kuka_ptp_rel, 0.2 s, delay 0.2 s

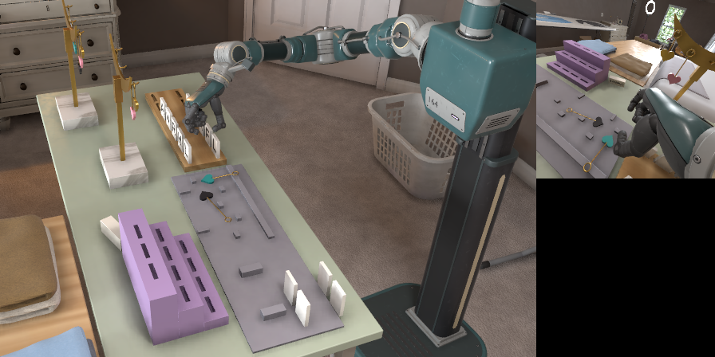R joints 11 63 -5 96 88 -52 0, 547 -337 917, 10 42 -90, 98 13 17, 26, tips 17 19 107, 16 75 108, 7 44 74, -10 40 66, -21 39 59. Torso joints 676. Base. Camera 1089 936 1786, -40 -70 -59, -88 47 5

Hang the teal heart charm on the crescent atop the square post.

PTP_REL {A1 3.82, A2 -2.42, A3 -5.11, A4 -2.26, A5 -3.51, A6 -2.90, A7 -8.99}
GRIP(25.9)
